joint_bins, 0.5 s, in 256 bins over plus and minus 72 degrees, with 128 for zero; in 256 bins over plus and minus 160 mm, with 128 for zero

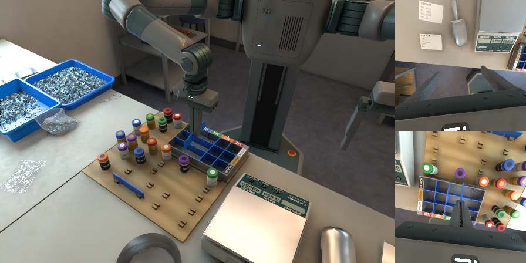R joints 104 37 -109 112 -85 76 83, 558 -168 101, 1 -1 -100, -17 -99 0, 2. L joints 106 49 -93 98 -78 97 -130, 608 310 237, 0 0 -100, 0 -100 0, 128. Torso joints 598. Base. Camera 1166 76 689, -69 -27 -67, -36 93 0

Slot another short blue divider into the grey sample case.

125 127 127 129 124 126 131 0 128 128 128 128 128 128 128 255 128 128 128 128
